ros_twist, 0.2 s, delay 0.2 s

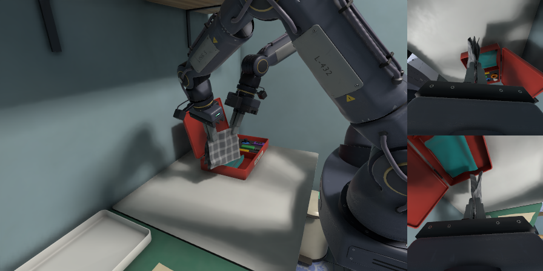R 467 -49 188, 22 29 -93, -93 36 -10, 4. L 503 38 189, -3 -35 -93, 93 -35 11, 4. Base. Camera 190 630 451, 47 -81 -36, -87 -49 -4

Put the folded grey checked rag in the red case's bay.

right_twist: {linear: {x: 0.184, y: -0.152, z: -0.015}, angular: {x: -0.06, y: -0.29, z: 0.45}}
right_gripper: {position: 0.000}
left_twist: {linear: {x: 0.146, y: -0.140, z: -0.015}, angular: {x: -0.06, y: -0.29, z: 0.46}}
left_gripper: {position: 0.002}
cmd_vel: {linear: {x: 0.000, y: 0.000}, angular: {z: 0.00}}
